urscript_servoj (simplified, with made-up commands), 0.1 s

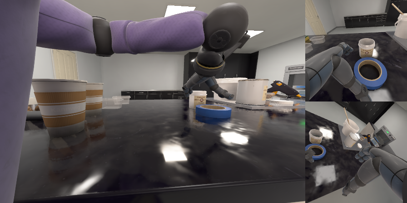R joints 132 18 -80 81 -98 97 -118, 572 -65 273, 0 0 -100, 100 0 0, 83, tips 17 -11 104, 26 92 107, 7 92 107. L joints 115 26 -101 106 53 -99 157, 621 142 65, 54 -21 -82, -38 -93 -1, 83, tips 17 31 91, 26 -113 92, 7 -113 92. Torso joints 225. Camera 247 60 98, 76 64 -14, 65 -76 0
right: servoj([2.3003, 0.3109, -1.3976, 1.4194, -1.7080, 1.6867, -2.0516])
right: rq_move(0)
right: set_thumb([0.017, -0.011, 0.104])
right: set_index([0.026, 0.092, 0.107])
right: set_middle([0.007, 0.092, 0.107])
left: servoj([2.0030, 0.4603, -1.7604, 1.8499, 0.9208, -1.7196, 2.7451])
left: rq_move(0)
left: set_thumb([0.017, 0.031, 0.091])
left: set_index([0.026, -0.113, 0.092])
left: set_middle([0.007, -0.113, 0.092])
set_torso([0.225])

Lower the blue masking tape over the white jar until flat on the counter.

right: servoj([2.2999, 0.3104, -1.3978, 1.4184, -1.7082, 1.6863, -2.0522])
left: servoj([1.9809, 0.4448, -1.7696, 1.8164, 0.8994, -1.6997, 2.7421])
left: set_thumb([0.017, 0.031, 0.090])
left: set_middle([0.007, -0.112, 0.092])
